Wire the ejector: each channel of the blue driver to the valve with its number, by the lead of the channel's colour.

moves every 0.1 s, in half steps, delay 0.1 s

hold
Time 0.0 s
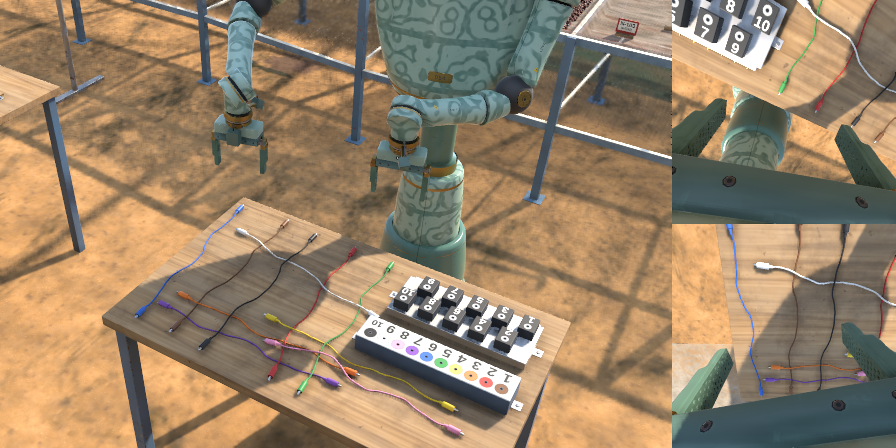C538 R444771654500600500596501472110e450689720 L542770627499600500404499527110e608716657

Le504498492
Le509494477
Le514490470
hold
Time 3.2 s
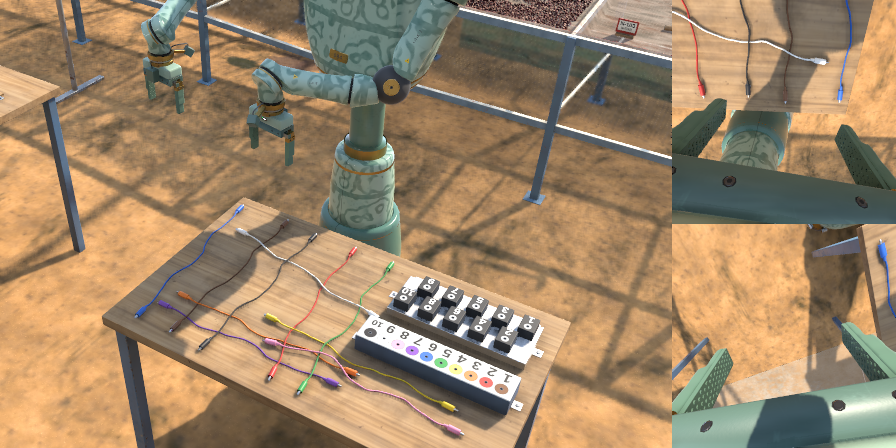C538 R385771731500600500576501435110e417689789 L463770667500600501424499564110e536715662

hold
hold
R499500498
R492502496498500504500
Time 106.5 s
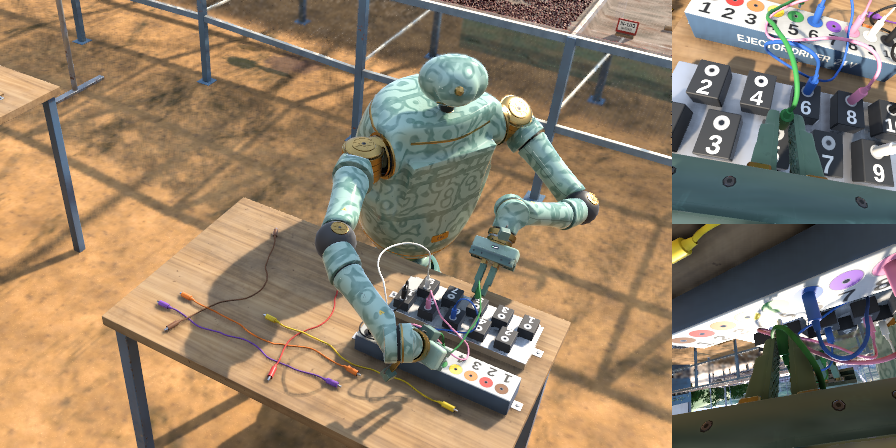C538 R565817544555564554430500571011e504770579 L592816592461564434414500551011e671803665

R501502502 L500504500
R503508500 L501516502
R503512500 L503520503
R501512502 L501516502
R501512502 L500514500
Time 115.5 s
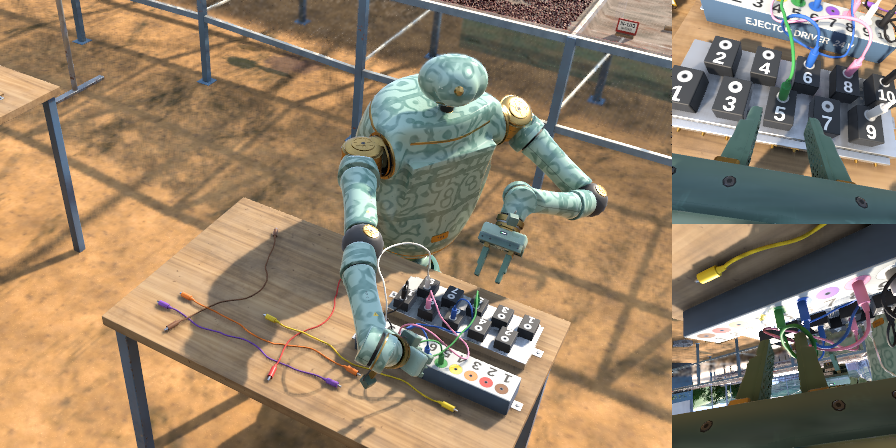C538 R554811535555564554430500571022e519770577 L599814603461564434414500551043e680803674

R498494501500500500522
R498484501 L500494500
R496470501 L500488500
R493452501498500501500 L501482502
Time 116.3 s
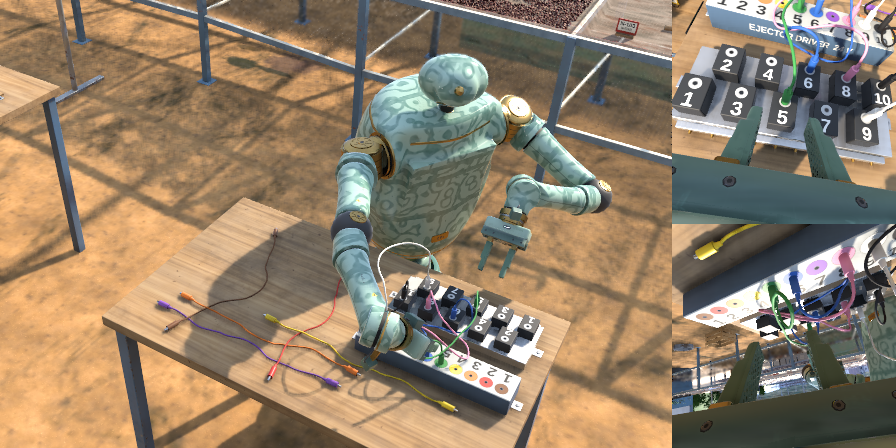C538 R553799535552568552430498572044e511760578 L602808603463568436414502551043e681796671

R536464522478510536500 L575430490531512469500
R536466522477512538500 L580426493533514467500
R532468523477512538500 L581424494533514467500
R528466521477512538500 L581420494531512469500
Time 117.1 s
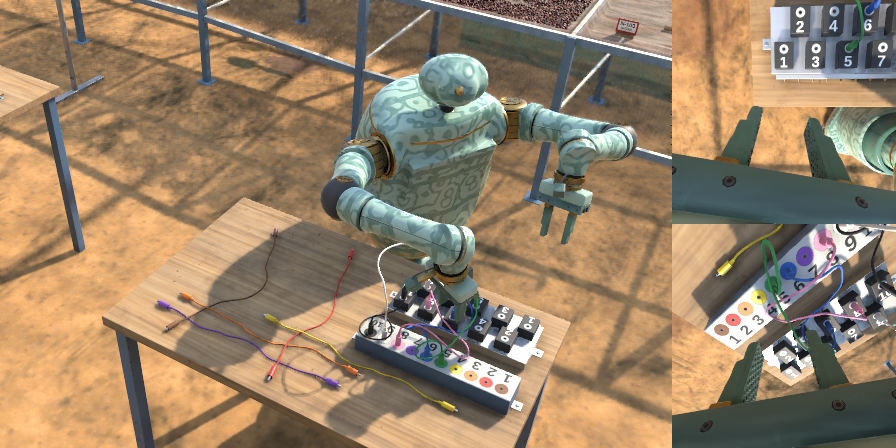C538 R566785543512597519446491584044e507741582 L634776599493597476429512569043e681748664

R508496506492504512500 L530470498511504488500
L513488500
hold
L498500501499500498500
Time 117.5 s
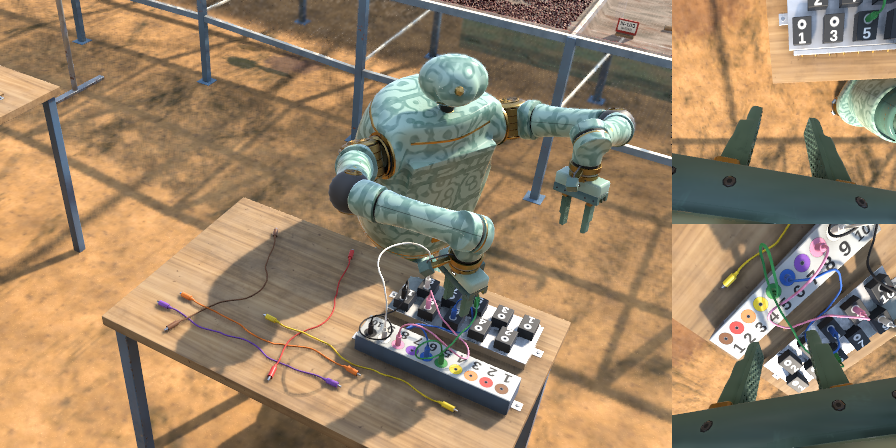C538 R568783545502599513450490586044e511738583 L641769599501599486432511573043e677739664

hold
hold
B500500499
B501500492
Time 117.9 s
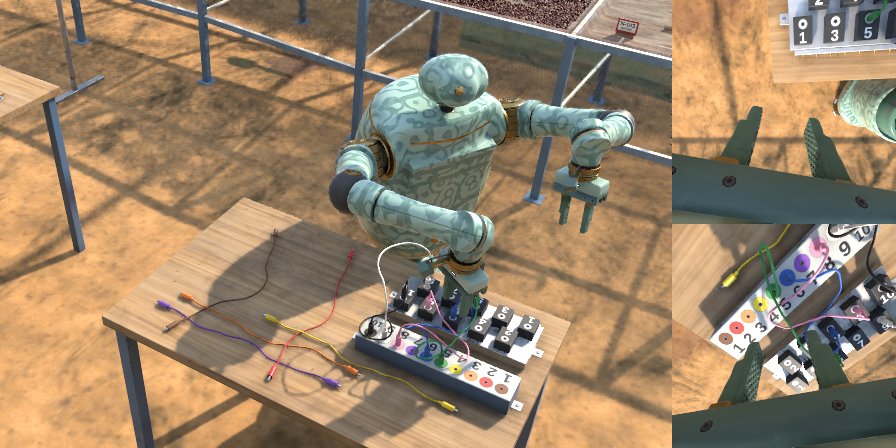C538 R568783545503599513450490586044e511738583 L641769599502599485432512573043e677739664

B501501482
B502502471
B503502461
B504502452
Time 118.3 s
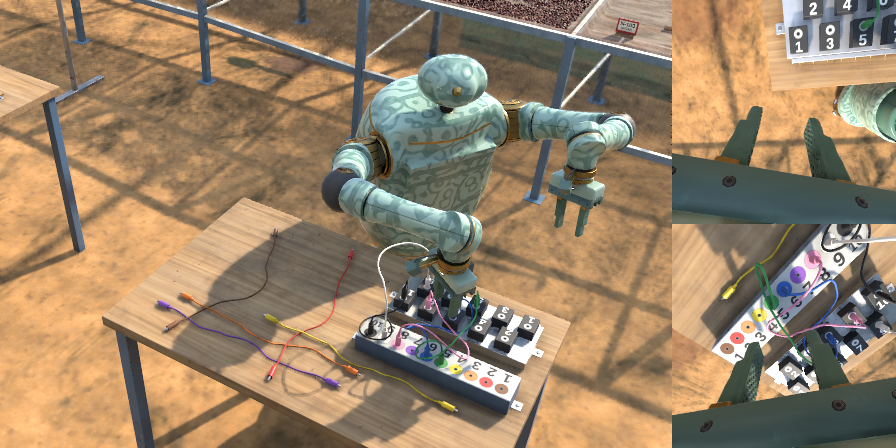C538 R560784544503599513454490588044e505738585 L636769595501599485436512576043e676739658

R498500501 B505503444
B505503437
B505503430
B506503426
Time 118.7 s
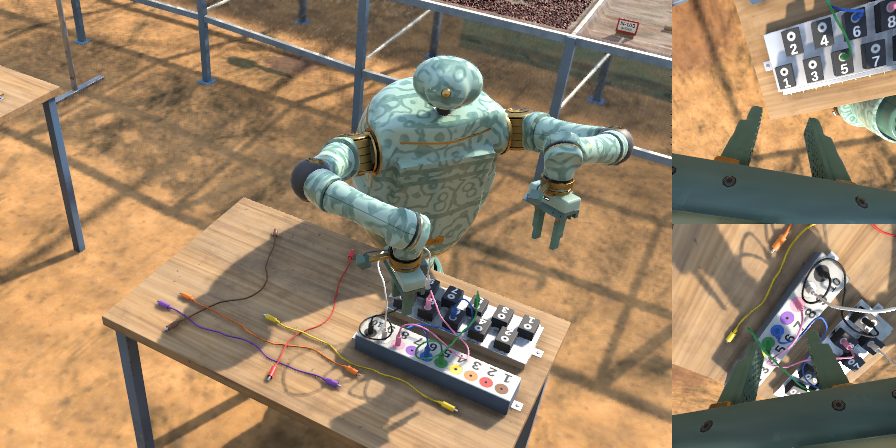C538 R535784546505599512469490595044e487738595 L618769582499599485450512585043e668739638

B507504423
B506504422
B506503422
B506503423
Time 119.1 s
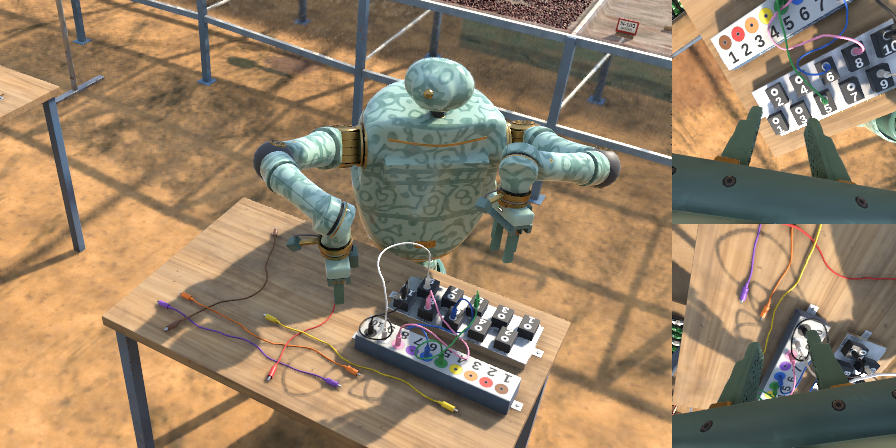C538 R501784554508599510492490599044e466738613 L591769571495599486471512595043e652739614

B506504426
B506504430
B505503436
B505502443
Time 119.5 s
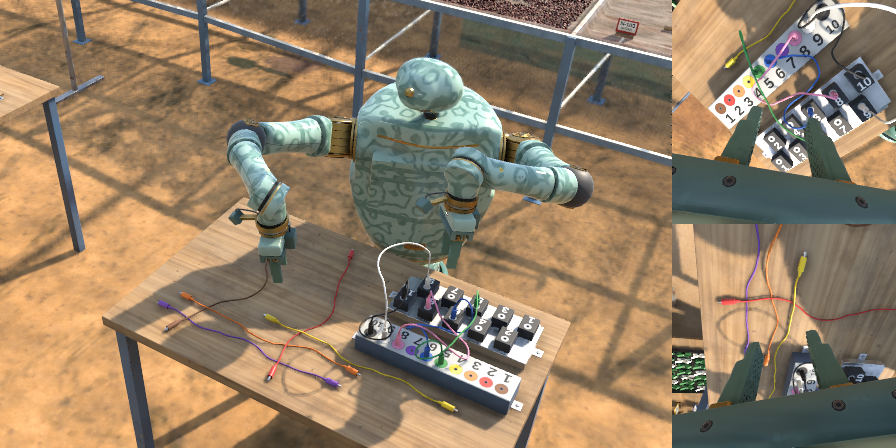C538 R471784570510599508515490598044e450738636 L561769566492599487493512599043e631739594

B504502450
B503502459
B502502469
B502501479
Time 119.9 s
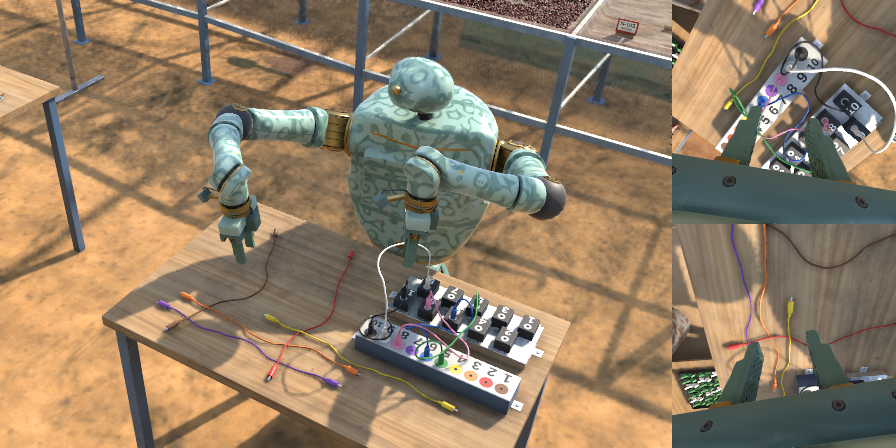C538 R452784585512599507530490595044e442738653 L541769567490599489508512599043e614739583

B501500490
hold
hold
hold
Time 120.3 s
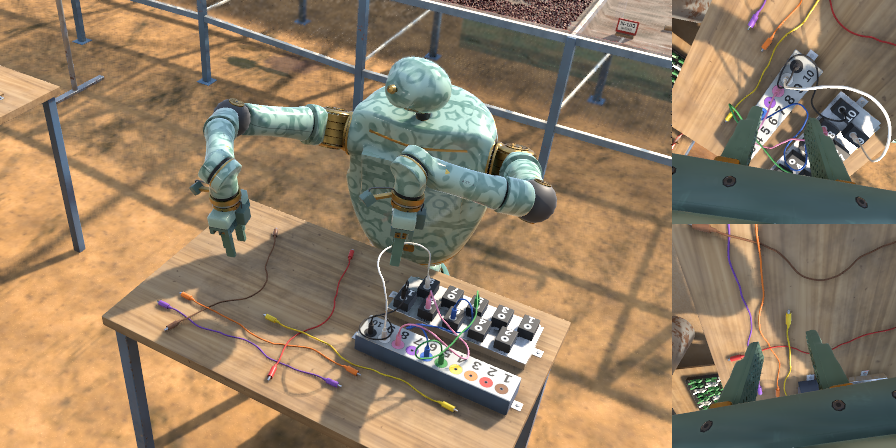C538 R448784589512599506534490594044e440738657 L536769567490599489512512598043e610739581

hold
R506516500502502506500 L509506489499502493500
R511534501504504515500 L521516475497504484500
R517556499508506525500 L531532456497508474500
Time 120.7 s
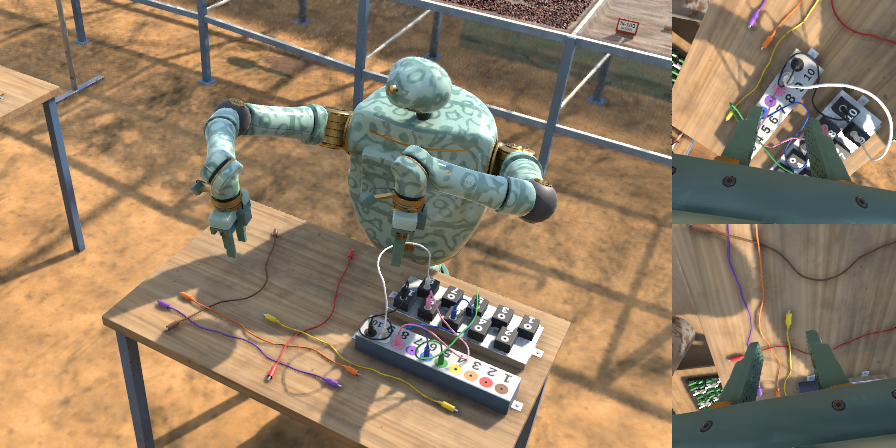C538 R449785589510599507534490593044e440739657 L537770566492599489513512598043e610739581

R524574498511508532500 L541548440497510466500
R528582500514510535500 L546564433496512461500
R528580500514510538500 L549576430495512460500
R531572500512510537500 L546578430494512461500e469536494
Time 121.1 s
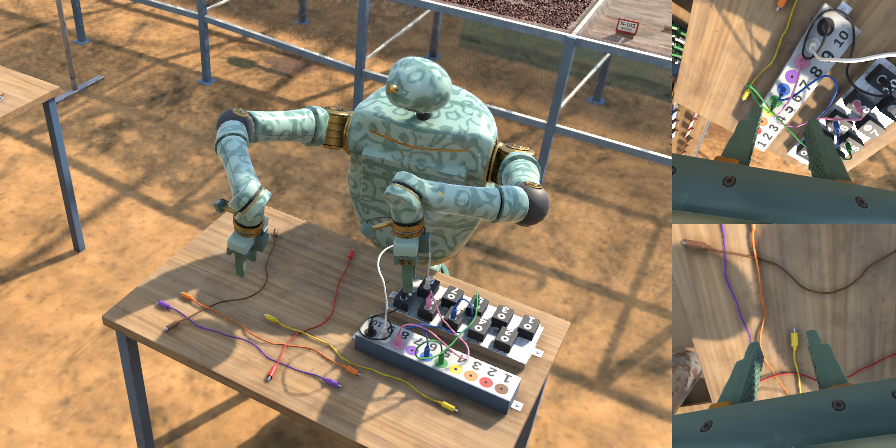C538 R454800588488598515542491590044e444742650 L545780554514598487523510597043e605742580

R533568501512510537500 L543580430494512461500
R530564501511508535500 L539582434492512462500
R530556501511508532500 L537588438493510464500
R528548502510508528500 L532590445494510468500
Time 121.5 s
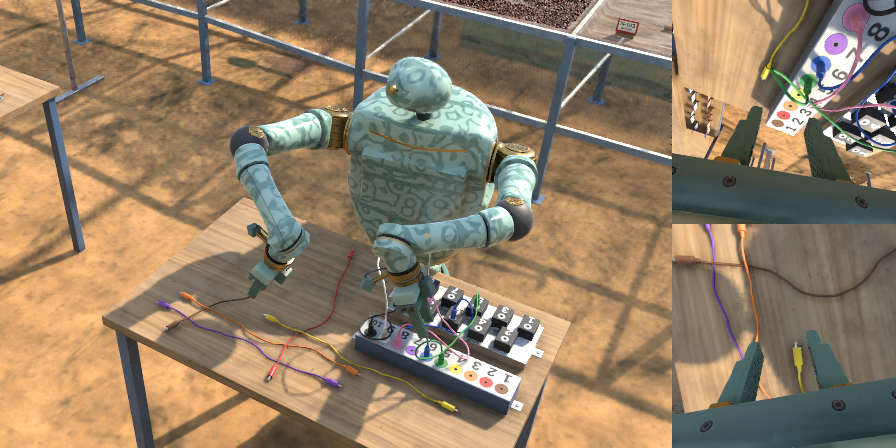C538 R460816588463589526550495586044e453747638 L554798539540589480533506594043e598753579

R525540502508506525500 L527594451495510473500
R520530502505504519500 L520596462496508480500
R514520501506504513500 L518594472496506485500
R508510501504502507500 L523576478
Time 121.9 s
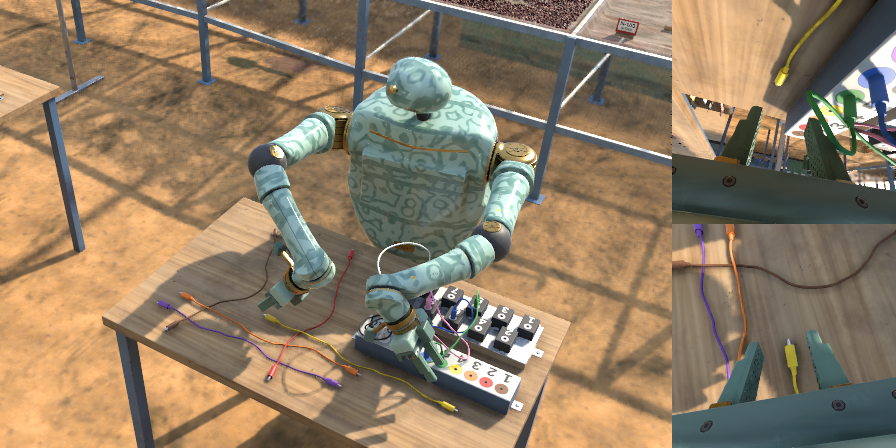C538 R465825588449579534555500583044e464752629 L560819528556579476539500592043e589770581

R504502502 L529554481497502497500
L528528487
L524510491
L515502496
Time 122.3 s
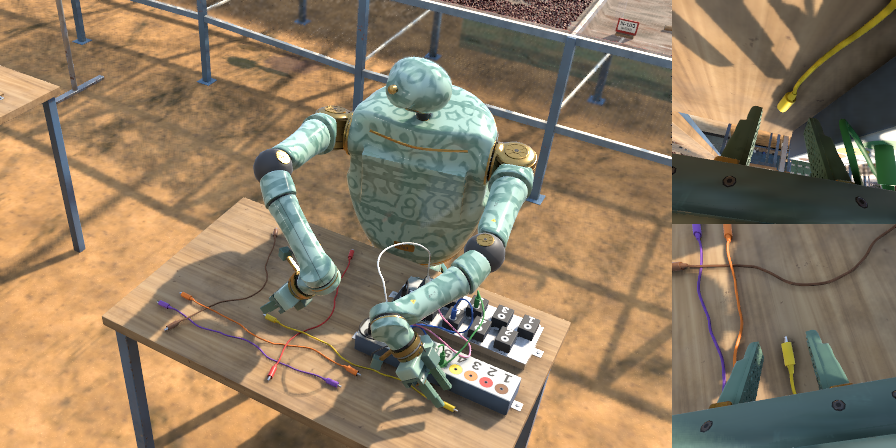C538 R467827588447577536556500583044e467754627 L566831523559576474541500591043e589777582

hold
hold
hold
R502512499500500500477 L503504500498500501481
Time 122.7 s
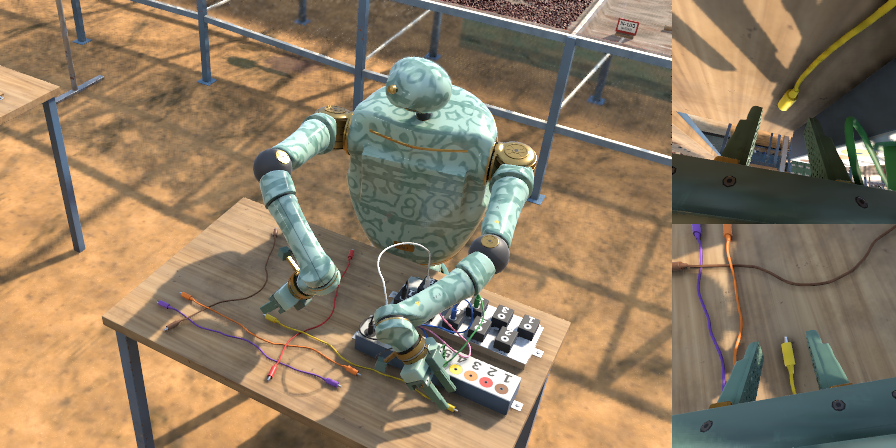C538 R466827588447577536556500583044e467754627 L568832523559576474541500591043e591778581

R505528496 L503510500498498501500
R505540496 L503520500
R502544496 L501526502500498500500
R502536499 L500524503
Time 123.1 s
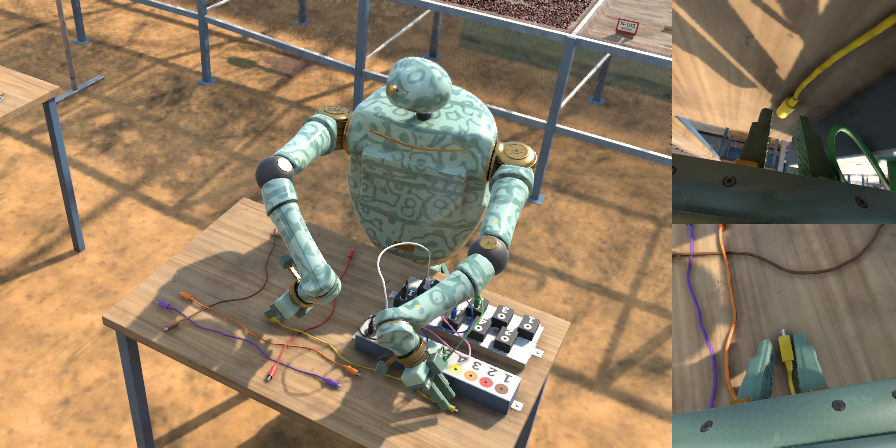C538 R467834588447577536556500583021e468758626 L568835523559577474539500592024e591779582

R501522502 L501518502
R500508500
hold
hold
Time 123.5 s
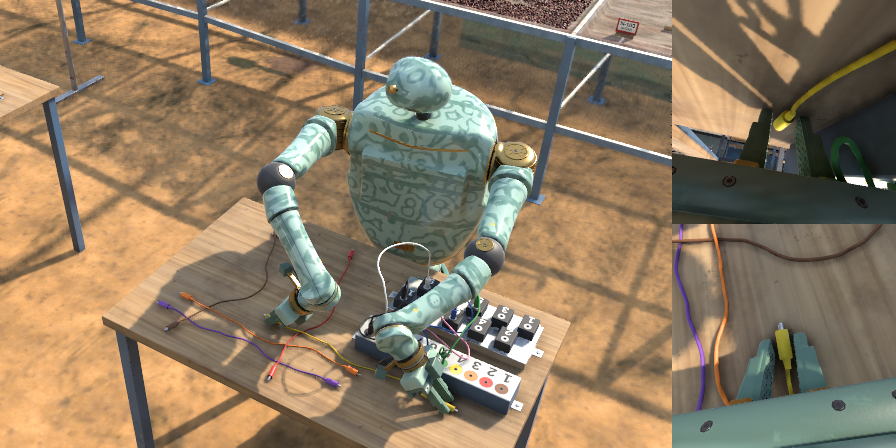C538 R467838587447577536556500583021e469762625 L568838523559576475539500592024e589781583

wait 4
R500498500
hold
hold
R500498500500502500479 L501504502501500502476
hold
L503504500
hold
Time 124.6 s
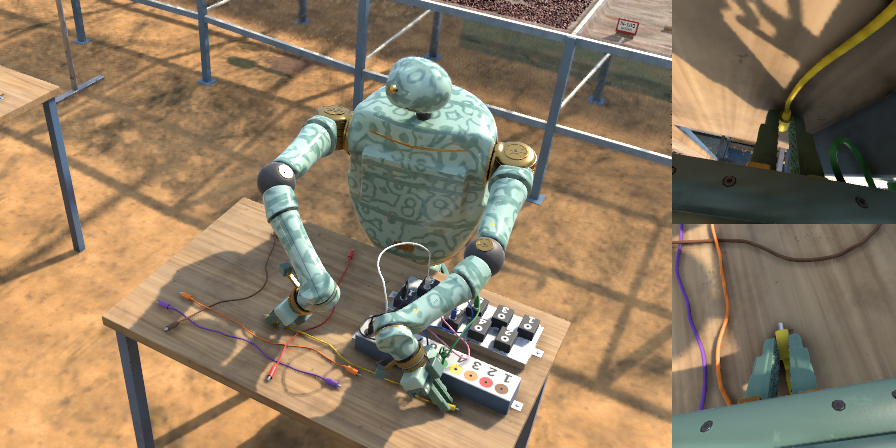C538 R467838587447577536557500582012e469762625 L568838523559577475539500592012e589781583

hold
R503492500 L501496502
R504482499 L498486501
R506466498 L493466504
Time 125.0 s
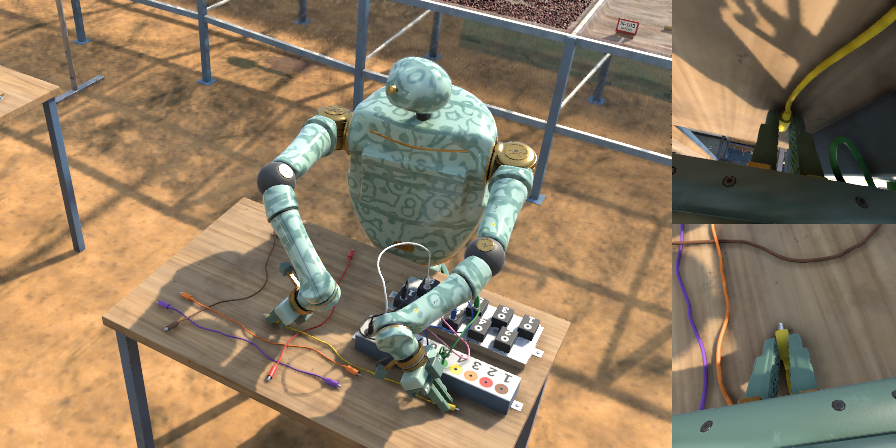C538 R467837587447577536557500582012e469762625 L568837523559577475539500592011e589781583

R506452498 L482450510
R504442499 L473442515
R504438499 L466436518498500501500
R500426500499498496500 L468424521500498503500
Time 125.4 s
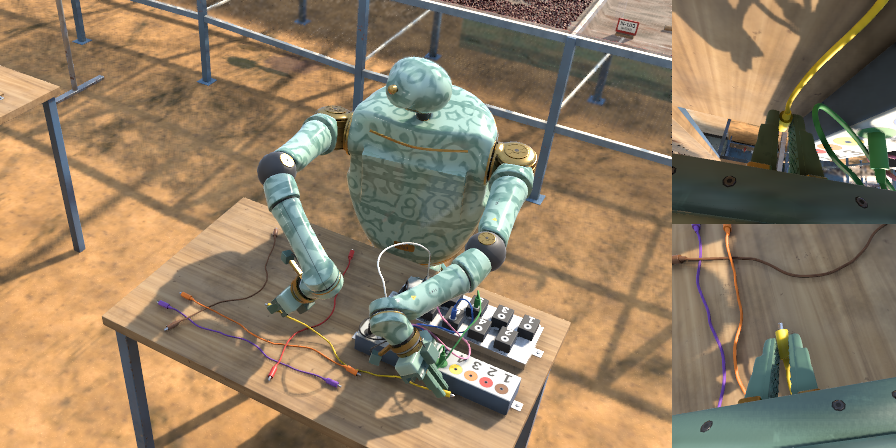C538 R468826586447577536556500583012e469755626 L563827525558577475539500592011e589776582

R494410500498496491500 L475410523501496507500
R493400501498496488500 L482400528502496512500e520422493
R490398501497496484500 L487396534503496516500e529404494
R489398499496494480500 L486396543505494522500e533404499
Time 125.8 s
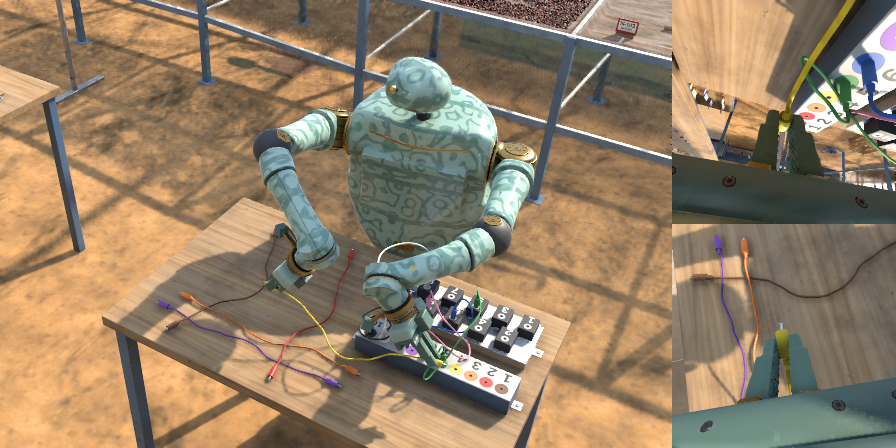C538 R467806586452581533554497584012e467742630 L558807530554581476538503593011e590764581

R486400499494492477500 L483396548506492526500e532402507
R486400499492492475500 L480398551506492526500e528406515
R486400499493492472500 L478400555505492527500e528418515
R485410497493490470500 L473408562506492532500
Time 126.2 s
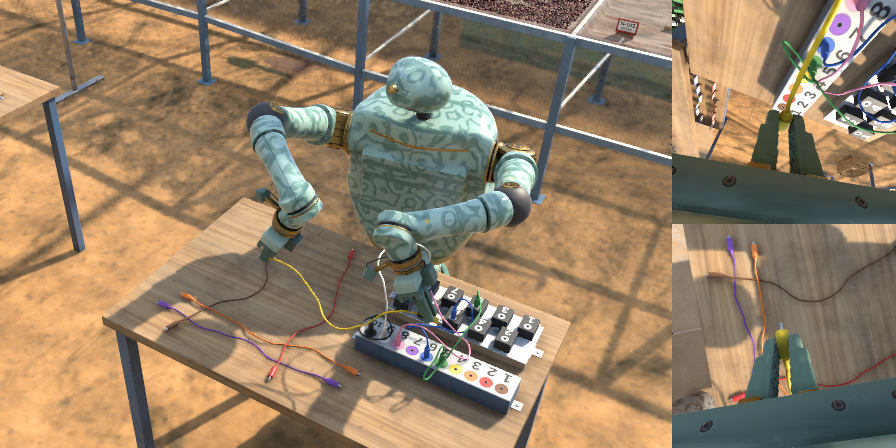C538 R464784585466590526548492587012e462730639 L554784541539590481533506594011e597743582

R485420497490488466500 L466416568507490536500
R484436500489486459500 L457432580508488543500
R483452501489484452500 L449450592508488550500
R481474503488482448500 L443470600511488556500e559508490
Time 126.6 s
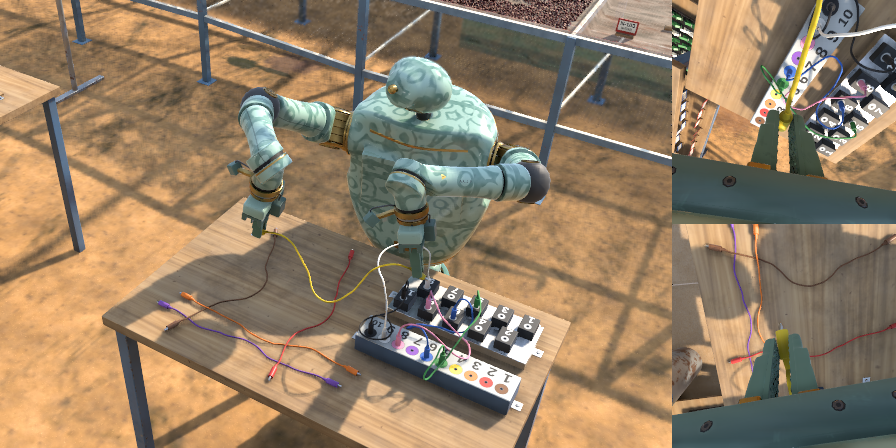C538 R461768585492598517536487592012e459724646 L546768557512598486523511597011e605730585

R481492503485480445500 L440486605513486559500e554532481
R480504507484480440500 L438498607513486562500
R478508511484480440500 L438504607511486563500
R477504514484480440500 L441502604510486562500
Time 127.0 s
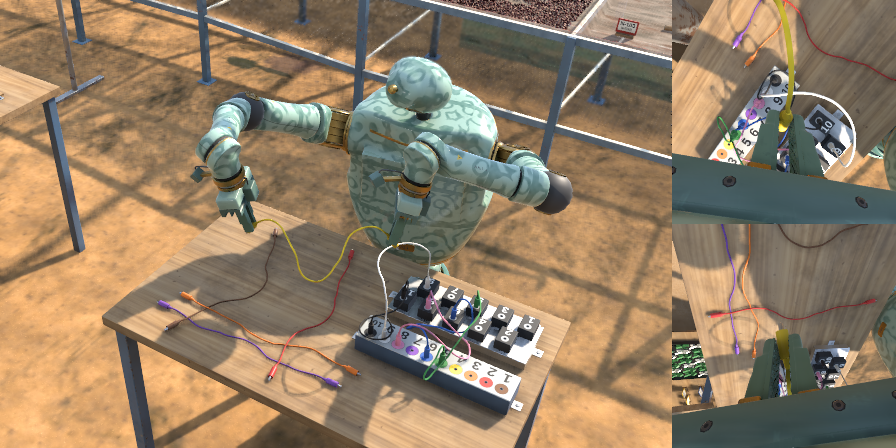C538 R456767586532594508515487598012e449730651 L533765580470595493509510599011e617734582

R476500515487482443500 L447494596510486559500
R480498514490486456500 L461490575509490548500
R488496510493490472500 L474492550507494533500
R494496505495494488500 L488496526504498517500
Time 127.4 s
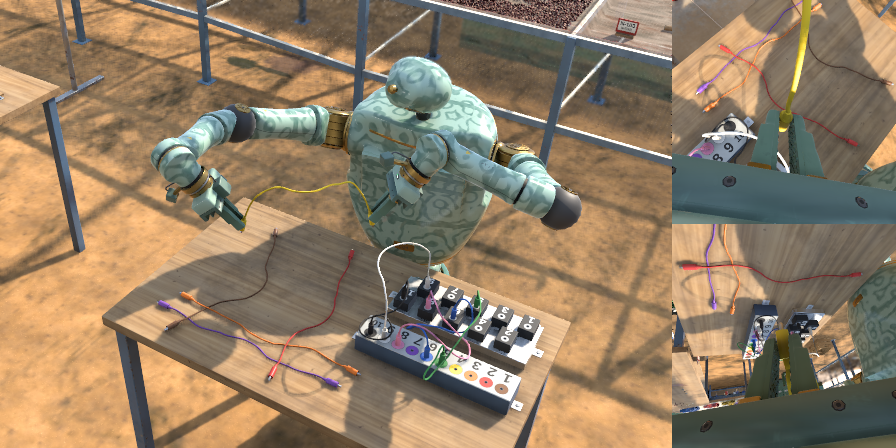C538 R451767589564577505500494600012e444738652 L524764598438578494496505600011e623743580

R500498503499498496500 L496498508
hold
hold
hold
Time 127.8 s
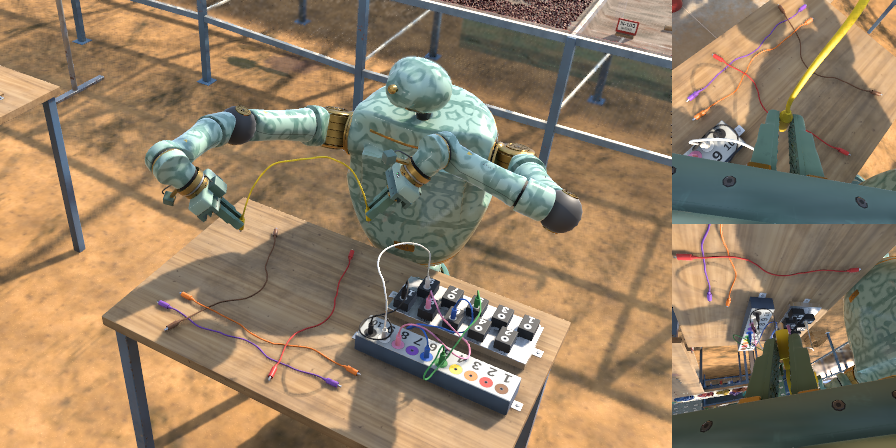C538 R451767589566575505498495600012e444740651 L523764600434575495496503600011e624745579

hold
R501500502
hold
hold
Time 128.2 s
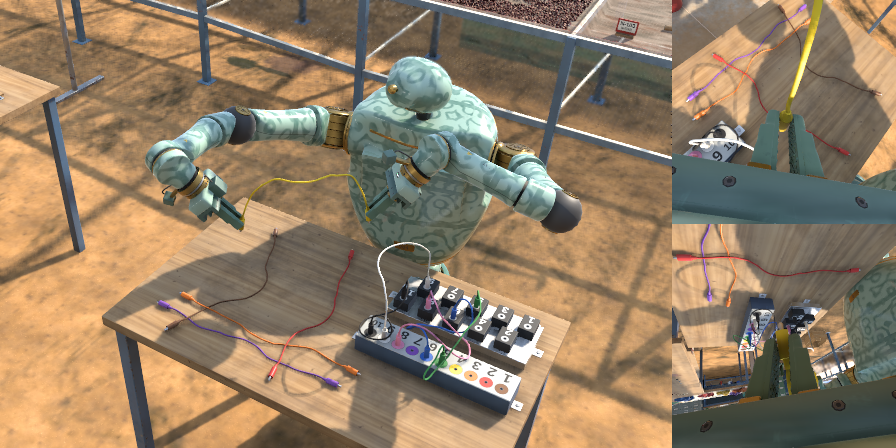C538 R451767589566575505498495600012e444740651 L523764600434575495496503600011e624745579

hold
hold
hold
hold
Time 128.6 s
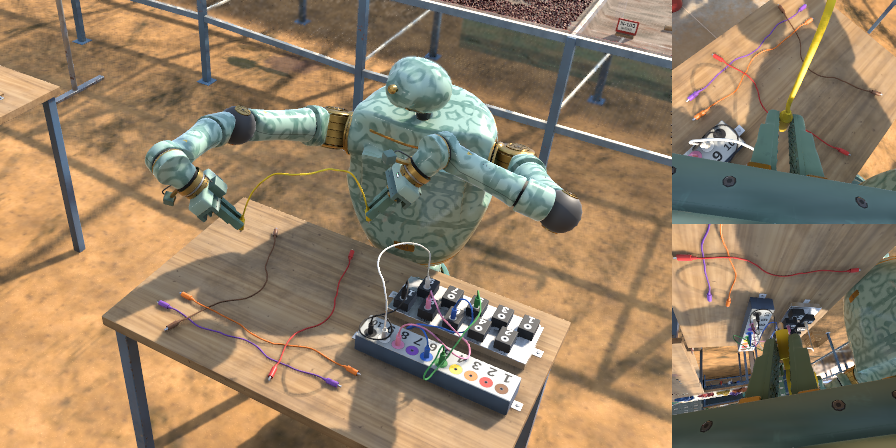C538 R451767589566575505498495600012e444740651 L523764600434575495496503600011e624745579

hold
B500500502
B501502509
B501504521
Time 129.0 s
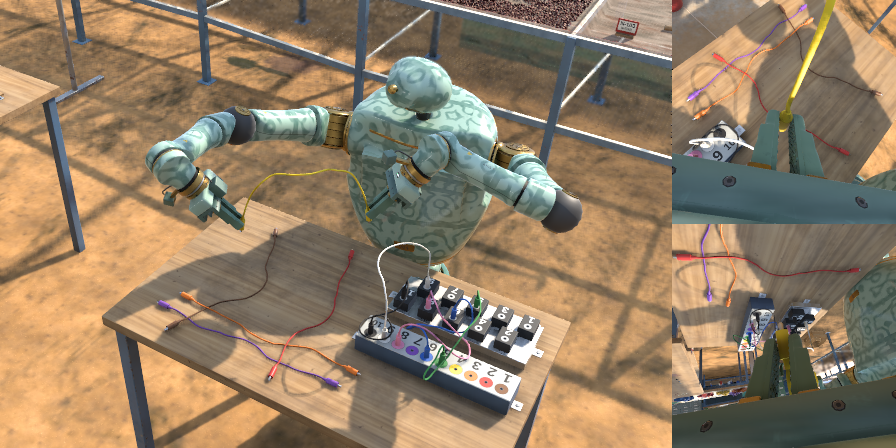C538 R451767589566575505497495600012e444740651 L523764600434575494495503600011e624745579

B502507533
R506498500 B503509545
B503511554
B503513562
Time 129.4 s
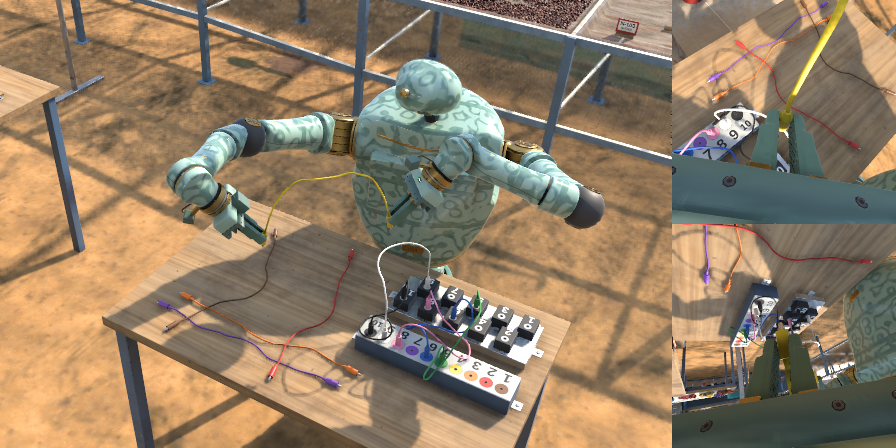C538 R467767574565575513486495599012e451740638 L537764593436575487484503599011e637745584

B504515569
B504515574
B504515576
B504515575
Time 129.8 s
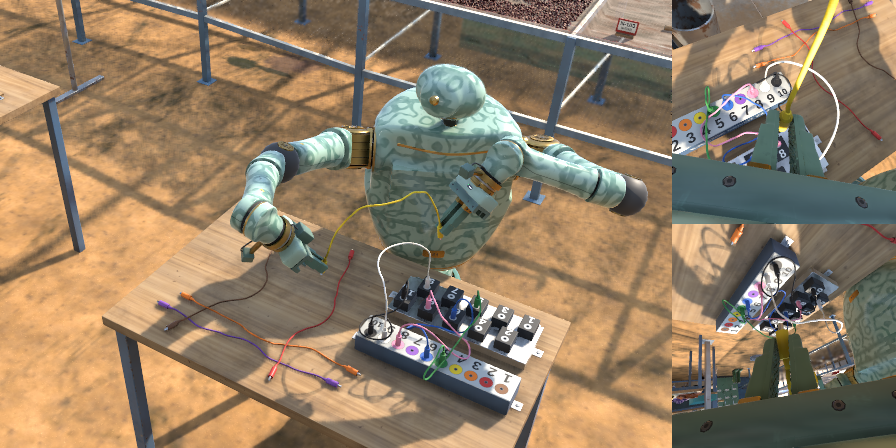C538 R502767552561575527465495594012e471740612 L566764585440575473463503593011e665745597

B504515574
B504515569
L500498503 B504514564
B503511556
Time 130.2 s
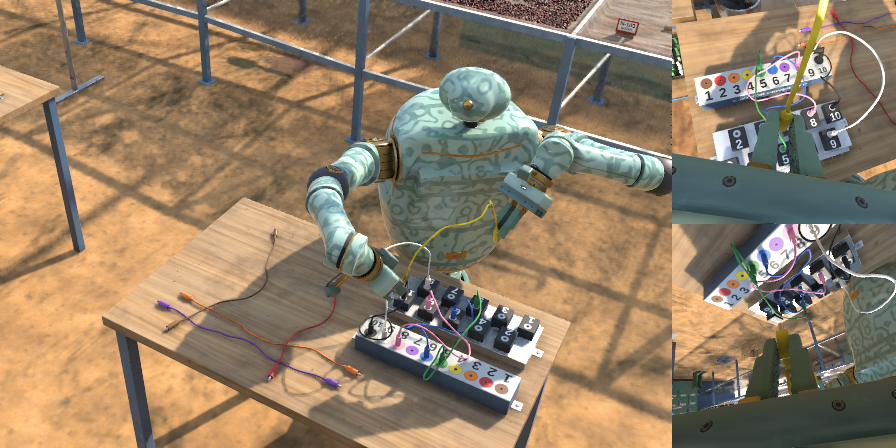C538 R541767538554575539446495584012e499740589 L597764584447575461444503583011e691745617

B503509547
B502507536
B501505524
B501503511
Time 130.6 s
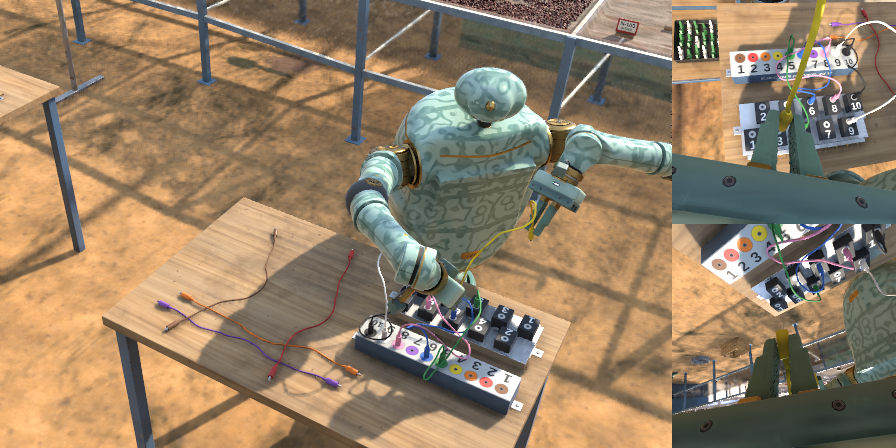C538 R566767533548575546435495576012e519740577 L615764587453575454433503574011e705745634

hold
hold
hold
hold
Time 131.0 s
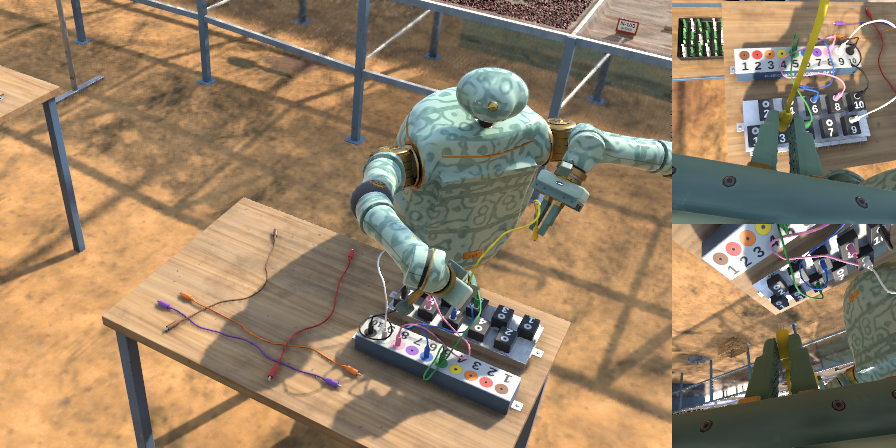C538 R567767533548575546434495575012e522740576 L616764587453575454433503574011e707745636

hold
hold
R494500500503498495500 L490500506497498505500
R490506501505494488500 L478504511493496511500
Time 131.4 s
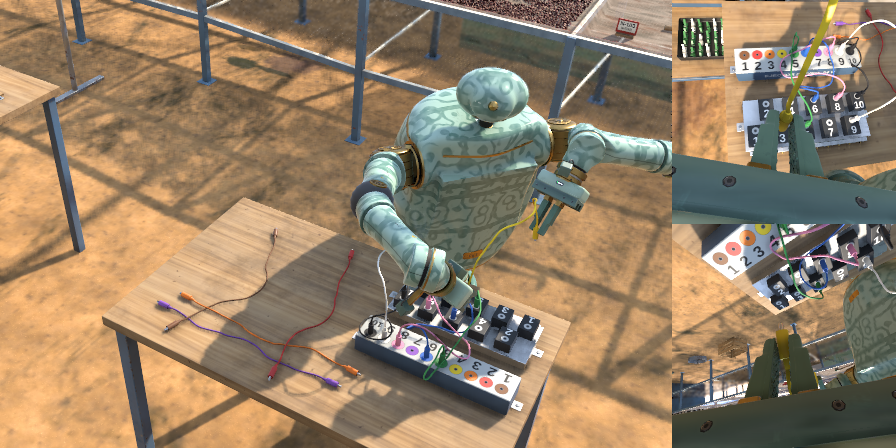C538 R567767533548574547434495575012e522740576 L616764587453575453432503574011e707744636

R487530497506494485500 L472526513490496513500
R486556496508494485500 L470554514490496516500
R491584495507496489500 L481584511492498512500
R496606495 L491604508497500505500
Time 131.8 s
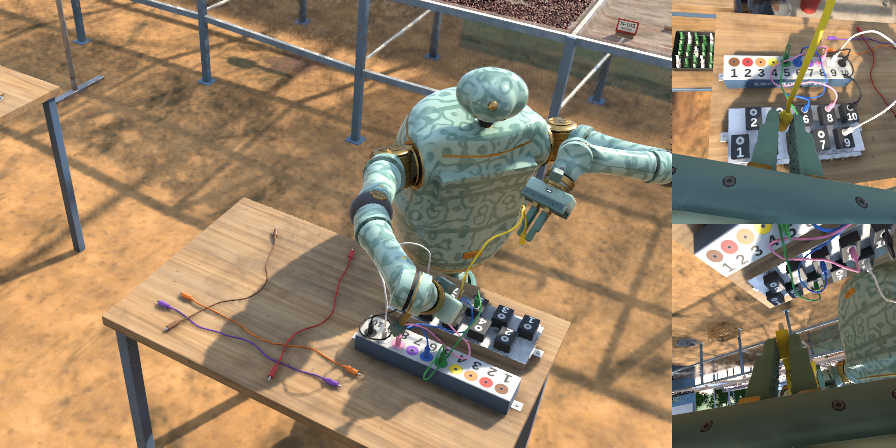C538 R565776532553566553430499572012e522745574 L610773590447566447430501571011e708751635

R497614497500498497500 L494612505500500503500
R497610497 L493610504498500501500
R501596502499500498500 L489600496498500501500
R505580506 L483584489
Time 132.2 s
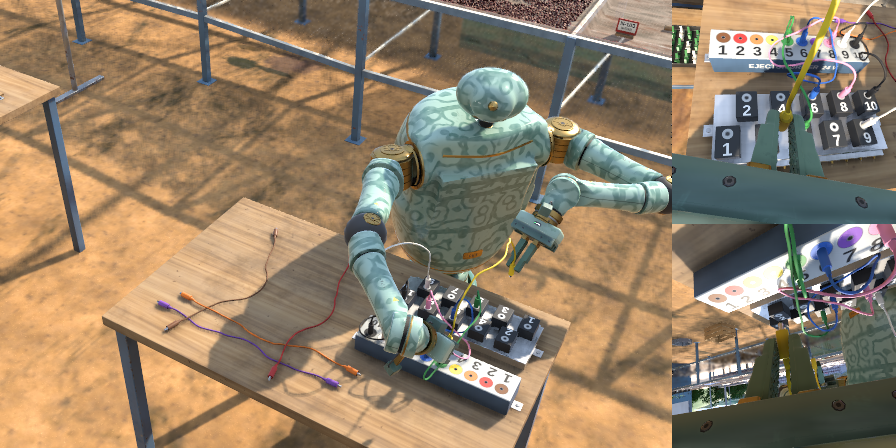C538 R564800531554565554429499571012e520758572 L608797590446565446430500571011e709770634

R512554514 L472560476
R518534519 L463540466
R520524520500500500500 L458530459
R522520523 L457526458
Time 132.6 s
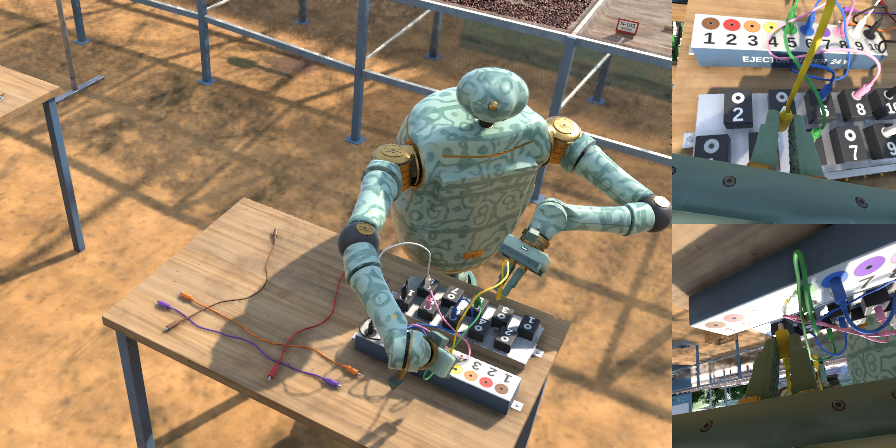C538 R568812534554565554429500571012e517765573 L602809584446565446430500571011e703782631

R519518523 L457524458
R518516521 L459522461
R514512517 L471514472
R510508512 L482508481
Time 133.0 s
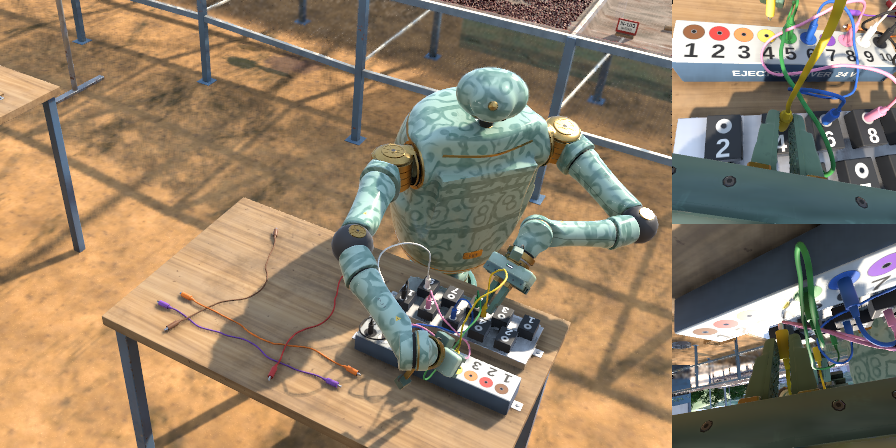C538 R572816539554565554429500571012e513767574 L593815575446565447430500571011e692786625

L492502491
hold
hold
hold
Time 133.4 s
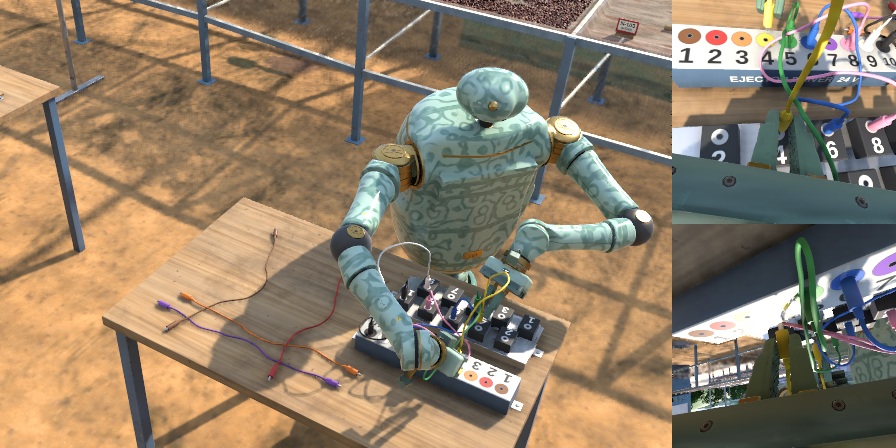C538 R573817540554565554429500571012e513768574 L591816573446564446430500571011e690787624

hold
R501504502 L500504500
R504514502 L501510502
R506518500 L501514502
R503516500 L501514502
R498514501 L500514503
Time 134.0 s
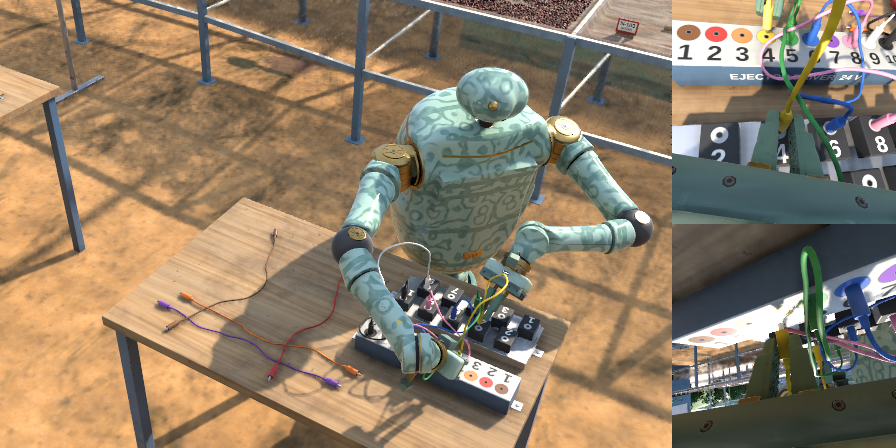C538 R574819540554564554429500571012e513769574 L591818573446564446430500571011e690788624

R498518501 L498518501
R500520500 L498522501
R500524500 L498524501
R501528502 L498524501
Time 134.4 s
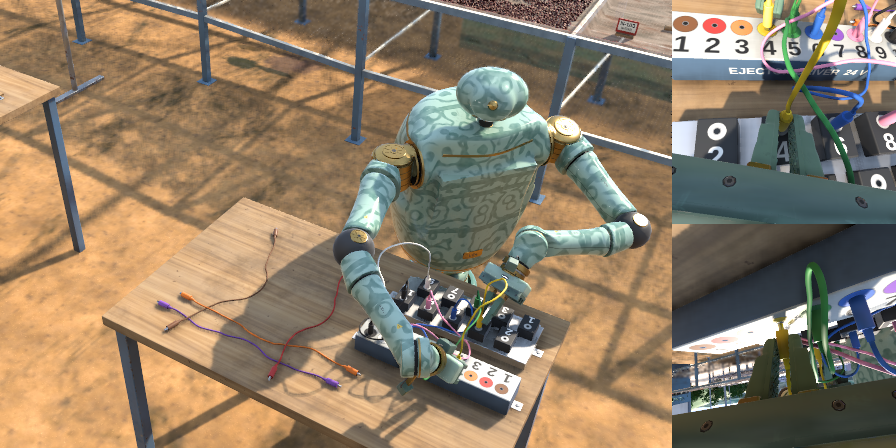C538 R573822540555564554430500571012e514771574 L591821573446564446429500571011e690791625

R501522502 L498520501
R501522502498500501500 L498524501
R501522502 L498528501
R500526500 L498530501
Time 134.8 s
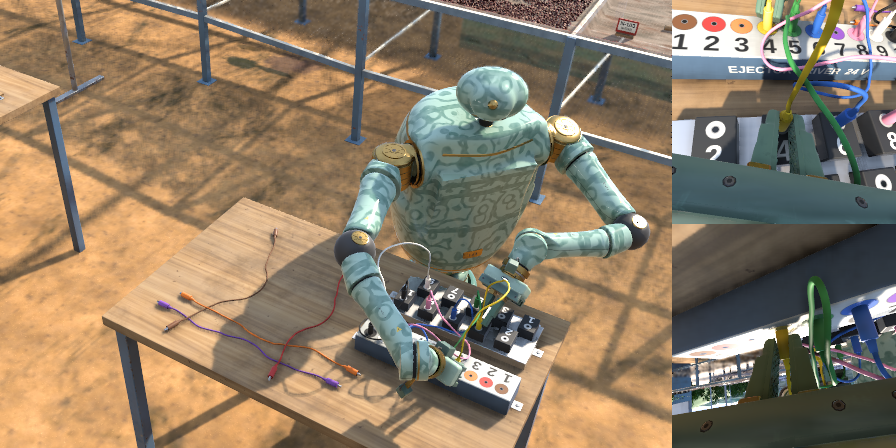C538 R573824540555563554430501571012e515772574 L591822573445562444429501571011e690793626

R501528502
R501520502 L498522501
R500506500 L498508501
R500498500 L500502500
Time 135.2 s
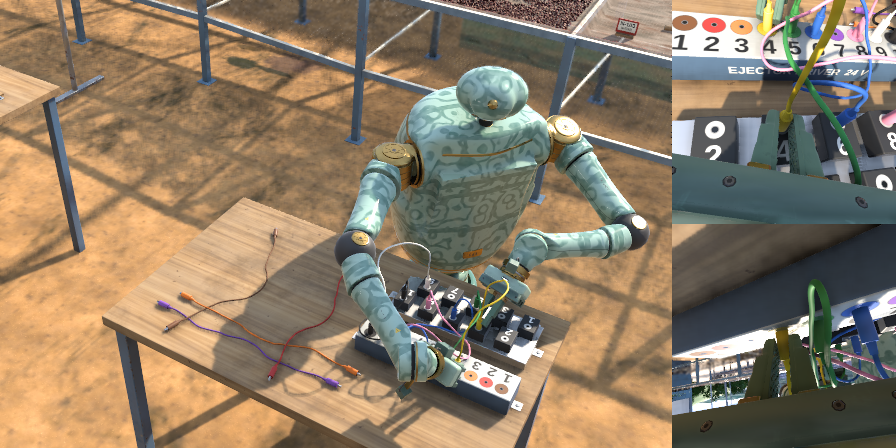C538 R573824540556563554430501571012e515773574 L591822573444562444429500571011e690794626

hold
hold
L501498502500500500500
hold
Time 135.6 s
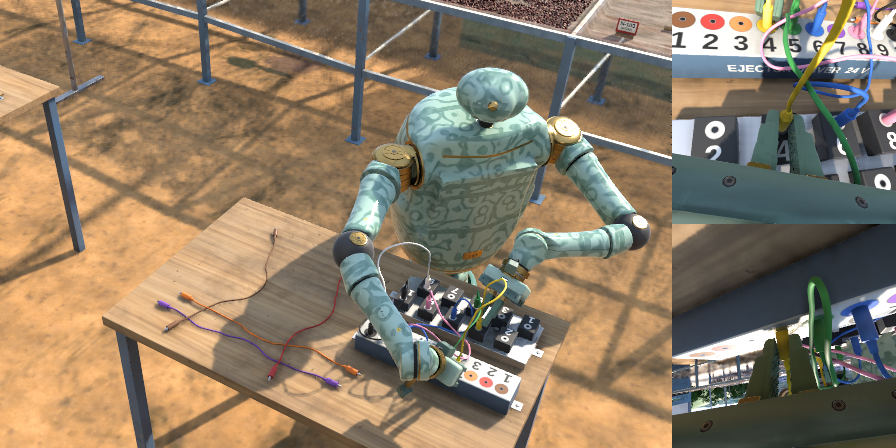C538 R573824540555564554430500571012e514772574 L591822573445564446430500571011e690792625

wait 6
R500498500500500500510 L501498502500500500533
hold
hold
L498500501
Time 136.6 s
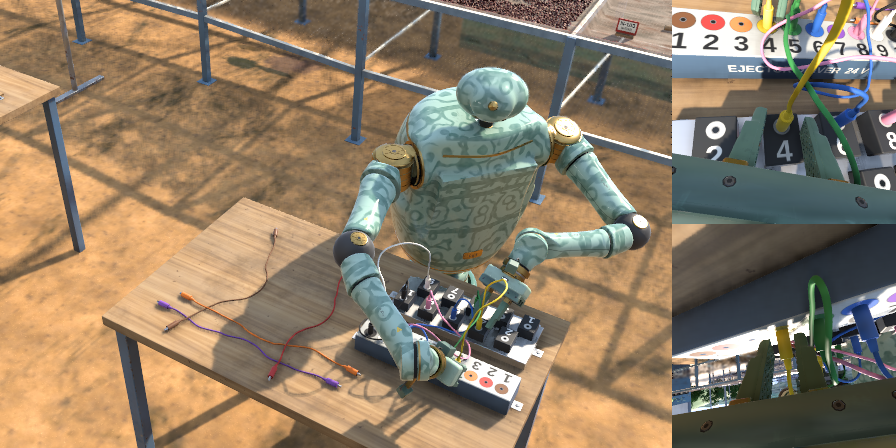C538 R573824540555564554430500571022e514772574 L591822573445564446430500571045e690792626

hold
R498498501 L501498504
R496496498 L508494509
R491490492 L518484519
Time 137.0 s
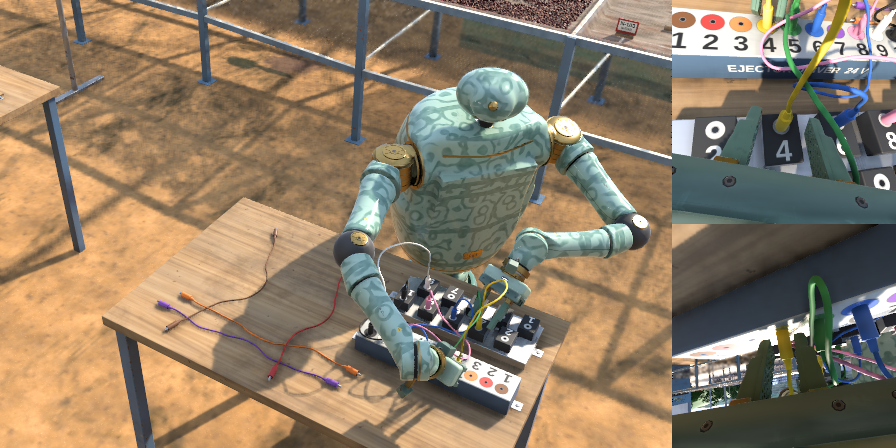C538 R573824540555564554430500571022e514772574 L591822573445564446430500571044e690792626

R487482487 L530474530
R483474483 L538464539
R482470481 L542458543
R485468482494498502500 L536460540506496498500
